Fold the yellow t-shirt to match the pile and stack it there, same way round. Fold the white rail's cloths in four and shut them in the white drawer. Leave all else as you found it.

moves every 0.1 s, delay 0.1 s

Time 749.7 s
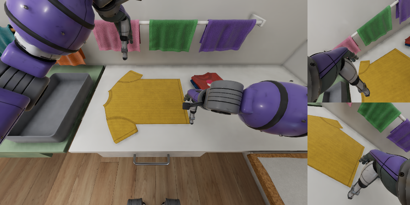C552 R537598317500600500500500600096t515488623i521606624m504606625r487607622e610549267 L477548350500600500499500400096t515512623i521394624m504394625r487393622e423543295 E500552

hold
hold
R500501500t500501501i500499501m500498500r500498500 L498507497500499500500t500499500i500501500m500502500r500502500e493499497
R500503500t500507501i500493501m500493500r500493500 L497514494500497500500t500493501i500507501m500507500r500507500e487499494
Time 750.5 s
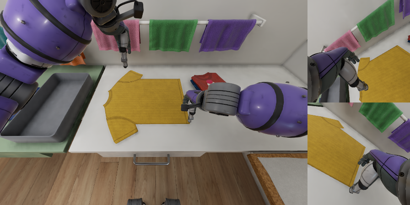C552 R537600317500600500500500600068t515506624i521587626m504590625r488589622e609550267 L474558345500600500507500400068t515494624i521412626m504411625r488410622e415544291 E500552

R500504499t500513500i500490500m500488500r500488500 L494524487500495500500t500487500i500511500m500512500r500512500
R499505499t500513500i500489500m500488500r500488500 L493526485500494500500t500487500i500511500m500512500r500512500
R499505499t500511500i500488500m500488500r500488500 L493528483500494500500t500490500i500512500m500512500r500512500
R499505499t500509500i500495500m500490500r500493500 L493528483500494500500t500491500i500505500m500510500r500507500
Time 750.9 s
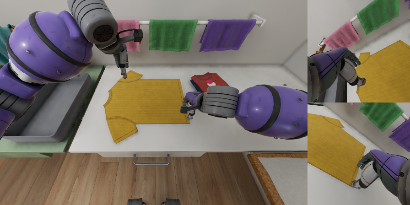C552 R536602316500600499500501600041t515519624i521575626m504576625r488576622e609551267 L472568339500600501514501401041t515481624i521425626m504424625r488424622e411550286 E500552

R500505500501500500500t500502500i500494500m500495500r500495500 L493527482499494500500t500498500i500506500m500505500r500505500
R500506500t500502500m500497500r500497500 L493529479499494500500t500497500m500503500r500503500
R500506499t500503499i500496499 L493528478500494500500t500498499i500504499
R499506499t501512497i500493498m500496499 L494528478500493500500t501488497i500507498m500504499
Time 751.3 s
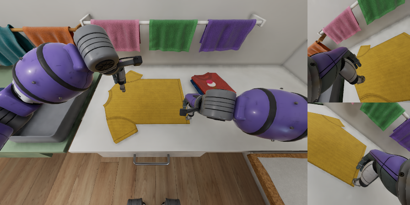C552 R536605316500600500500500600030t515524624i521568625m504570625r488570622e609552266 L468582329500600501524500403029t515476624i521432625m504430625r488430622e407557281 E500552

R499506499t500501500i500499500m500499500 L494528477500493500500t500499500i500499500m500501500r500501500e492512487
R499506499i500502501 L494527477500493501500i500498501e493511487
R500506499 L494526477499493501500e494512487
R500505499m500501500 L496524477499494500500m500499500
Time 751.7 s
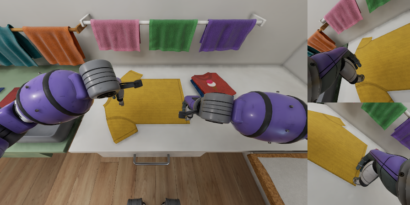C552 R536607316500600500500500600029t515525624i521569626m504569625r488570622e609554266 L466593320500600500534500406029t515475624i521431626m504431625r488430622e404563275 E500552

R500506499 L496525476500494500500
R499505499 L496522476500494500500
R499505499 L497521476500495500500
R500505500 L497519477500495500500
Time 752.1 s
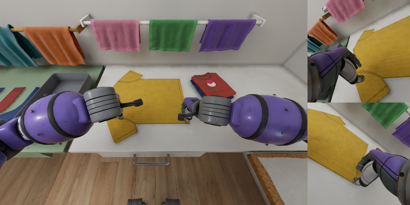C552 R536609315500600500500500600030t515525624i521569626m504569625r488570622e608555266 L464601311500600500541500409029t515475624i521431626m504431625r488430622e403568269 E500552

R500505500 L497517478500495500500
R500504499 L497516478499496500500
R500504499 L497514479499496500500
R500504499 L498512481500496500500e498505492
